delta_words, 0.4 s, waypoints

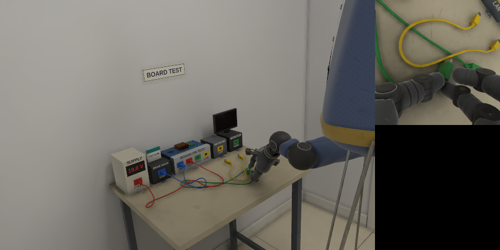R 225 562 1079, -24 74 63, 39 -52 76, 0, tips 0 -2 173, 15 27 160, -15 14 180. Base. Camera 585, -3 29 96, 100 10 0

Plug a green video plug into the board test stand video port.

R left 21 up 25 away 5 tipnear 5 tipleft 6t500502497i500500500m500481494 B500500500
